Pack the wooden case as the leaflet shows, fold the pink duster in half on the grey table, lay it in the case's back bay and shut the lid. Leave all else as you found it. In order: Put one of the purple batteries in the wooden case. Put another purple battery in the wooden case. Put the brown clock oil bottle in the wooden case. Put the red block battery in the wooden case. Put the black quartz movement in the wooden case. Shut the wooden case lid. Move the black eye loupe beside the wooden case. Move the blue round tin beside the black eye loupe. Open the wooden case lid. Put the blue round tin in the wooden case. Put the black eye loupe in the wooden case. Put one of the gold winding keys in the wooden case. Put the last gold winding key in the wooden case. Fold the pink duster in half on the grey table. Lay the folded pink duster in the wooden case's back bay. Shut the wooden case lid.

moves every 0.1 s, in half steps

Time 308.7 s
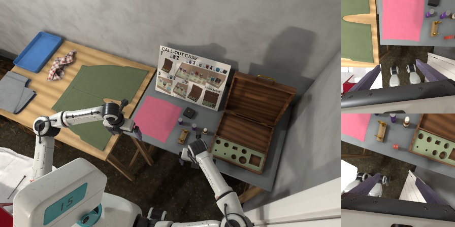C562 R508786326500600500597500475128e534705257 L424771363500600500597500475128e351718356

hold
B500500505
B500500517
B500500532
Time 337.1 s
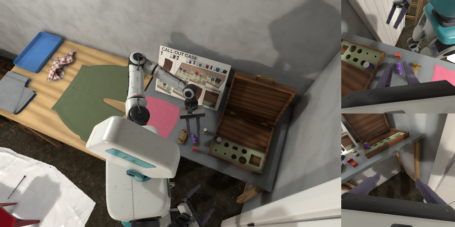C562 R520827295558556559546537419128e436780195 L508804372505583444400501493038e441728443

L492546503
L500534502
L500512500500500500500
hold
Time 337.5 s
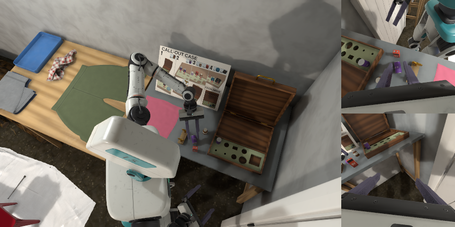C562 R520827295558556559546537419128e436780195 L507810372505582443400500491038e441729443

hold
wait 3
L504510502500494500500
L508522503500490502500
L506530501
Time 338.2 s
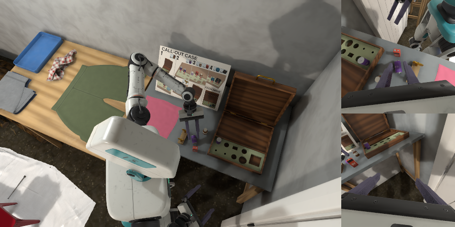C562 R520827295558556559546537419128e436780195 L508812373507582443401500488038e441729443

L502532500500498500500
L502530500
L500528500
L500518500
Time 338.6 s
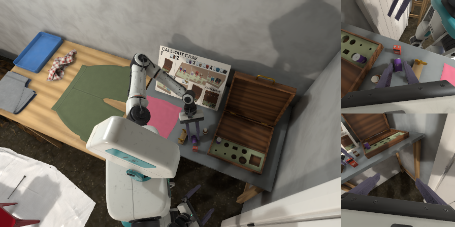C562 R520827295558556559546537419128e436780195 L508818372507582443401500487038e444731443

hold
hold
hold
L500498500502500500462
hold
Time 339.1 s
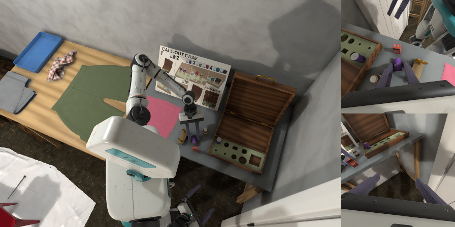C562 R520827295558556559546537419128e436780195 L508820372507582443401500487038e444731443

hold
hold
hold
hold
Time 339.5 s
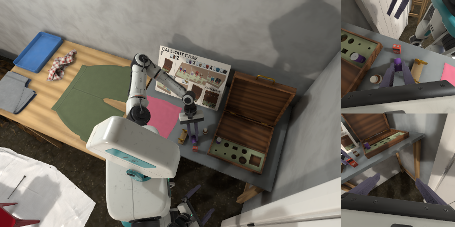C562 R520827295558556559546537419128e436780195 L508820372507582444401499487025e444731443

hold
hold
L500492500500496502500
L500478502499494506500
L500474502501488512500
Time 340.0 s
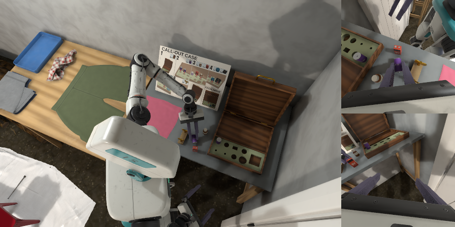C562 R520827295558556559546537419128e436780195 L508817373507582444401498484025e443730443

L500486500502482518500
L500496500503478525500
L500500502503476526500
L498502502503474526500
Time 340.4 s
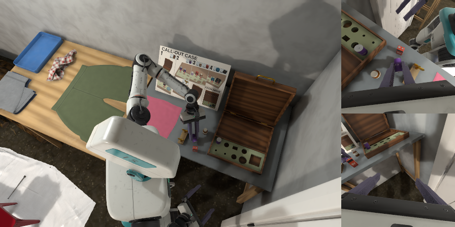C562 R520827295558556559546537419128e436780195 L508816373502584446407482468025e446731443

L498502502503474525500
L500500502503476525500
L500498502503476525500
L500500500503474526500
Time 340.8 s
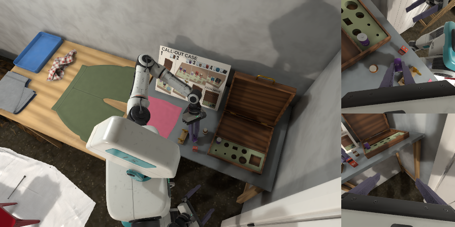C562 R520827295558556559546537419128e436780195 L508816373495586449422464449025e449733443

L498500500503474526500
L498500500503476525500
L500500502503476525500e518500500
L498500502503476526500
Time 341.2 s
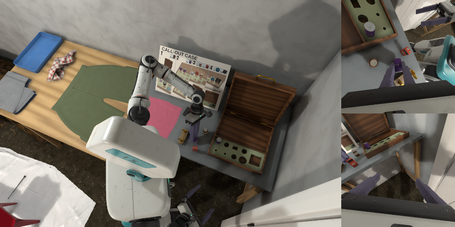C562 R520827295558556559546537419128e436780195 L507816374488585449442452434025e453734443

L498498500503476526500
L498500500503474525500
L500498500503474525500
L498498500501476526500
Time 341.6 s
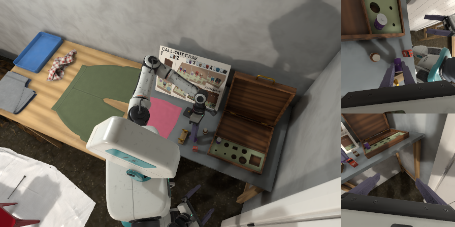C562 R520826295558556559546537419128e436780195 L507815374481583448466445424025e457734443

L498498500501476526500
L500500500503476525500
L500500500503476525500
L498498500503474525500
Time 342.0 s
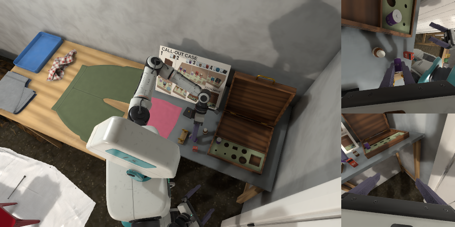C562 R520827295558556559546537419128e436780195 L507815374476581446489442419025e460736442

L498498500503474526500
L498498500503476526500
L500500498503476525500
L500500498503476525500
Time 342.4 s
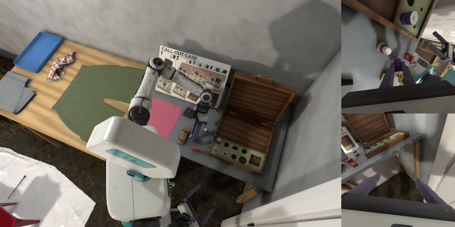C562 R520827295558556559546537419128e436780195 L507815373471577443516445418025e462737441

L500498498503474526500e514494498
L500498500503474526500
L502496500503476525500
L500498500503476525500
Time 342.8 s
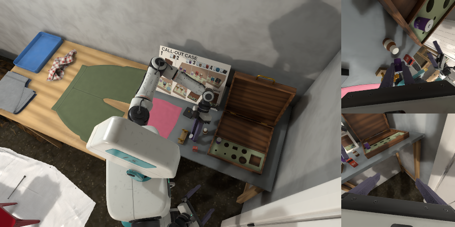C562 R520827295558556559546537419128e436780195 L507815373468572438545454423025e465736441

L500498498503476525500
L500498498503474525500
L500498498503474526500
L502498500503476526500
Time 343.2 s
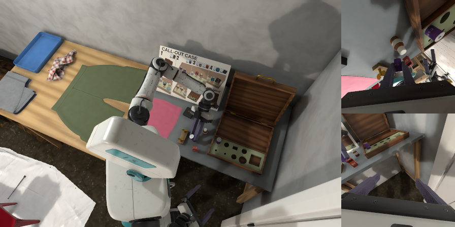C562 R520827295558556559546537419128e436780195 L507814373467567434564465432025e465737441

L502498500503476525500
L502498498501474524500
L502498498501474524500
L502498498503476525500
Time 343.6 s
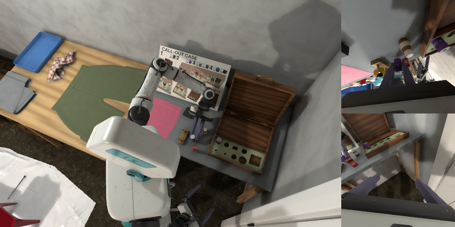C562 R520827295558556559546537419128e436780195 L507814373467562428583483447025e466738440

L502498500503476525500
L502500500504478523500
L502504500502482520500
L500510498501486514500
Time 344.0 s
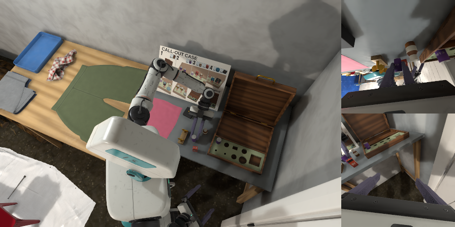C562 R520827295558556559546537419128e436780195 L508814373469558425592498461025e466738440

L500518498
L500516500
L500508500502500500500
hold
